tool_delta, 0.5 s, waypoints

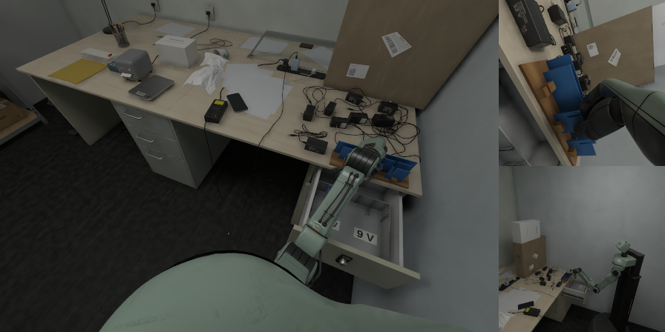R 475 617 500, 63 78 3, 24 -22 95, 3, tips 19 43 149, 31 65 150, 8 65 150, -13 48 80. Base. Head -18 52. Camera 858, 0 79 62, 100 0 0

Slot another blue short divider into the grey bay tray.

R492504490516500500497t502520493i498495497m499489496r500500495 B500500500
